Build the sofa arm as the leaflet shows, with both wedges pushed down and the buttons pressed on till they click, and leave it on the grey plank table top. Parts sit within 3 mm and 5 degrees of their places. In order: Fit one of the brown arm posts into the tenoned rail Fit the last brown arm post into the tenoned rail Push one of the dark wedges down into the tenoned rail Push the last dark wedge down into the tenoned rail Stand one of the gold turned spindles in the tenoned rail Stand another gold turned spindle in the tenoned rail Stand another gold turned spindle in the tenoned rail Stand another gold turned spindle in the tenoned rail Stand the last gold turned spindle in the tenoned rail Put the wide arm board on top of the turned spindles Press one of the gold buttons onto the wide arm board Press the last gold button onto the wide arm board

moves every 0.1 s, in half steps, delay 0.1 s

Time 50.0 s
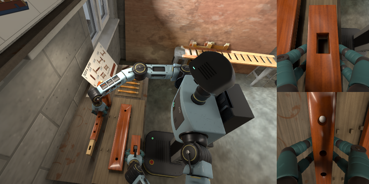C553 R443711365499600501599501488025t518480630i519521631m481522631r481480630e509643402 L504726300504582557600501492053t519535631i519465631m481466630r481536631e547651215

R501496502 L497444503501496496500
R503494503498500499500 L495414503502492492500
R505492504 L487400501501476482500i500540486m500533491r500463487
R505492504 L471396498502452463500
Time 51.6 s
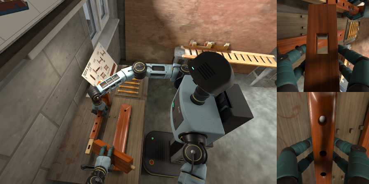C553 R443711365499600498599500488025t518480630i519521631m481521630r481480630e509643404 L464685291508570571491430571053t519533630i519464631m481464631r481534631e529652223

R503494503 L404468478501424421500
L407478477499426419500
L411496478499428419500
R505492504498500501500 L416514481499430419500
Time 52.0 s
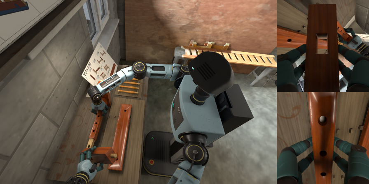C553 R443711365500600498599500488025t518480630i519521631m481521631r481480630e509643404 L449681287509566575435447554053t519533630i519464631m481464631r481534631e518652231

L428536484498434423500
L441558488499440429500
R505494504498500499500 L458570493497452441500
L474576495498466456500
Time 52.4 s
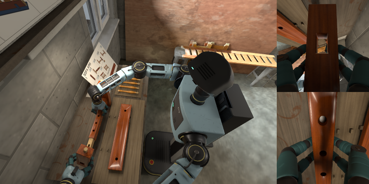C553 R443710366499600497599500487025t518480630i519521631m481521630r481480630e509643406 L437687285510561579405482525053t519533630i519464631m481464631r481534631e508653243

L486568498497478472500
L496556501498486483500
L499538502
L504520501
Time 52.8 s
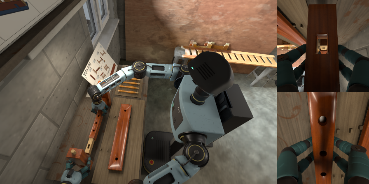C553 R443710366500600497599500487025t518480630i519521631m481521631r481480630e509643405 L433697284510559580401499513053t519533630i519464631m481464631r481534631e504656251

L506508502498498499500
hold
hold
hold
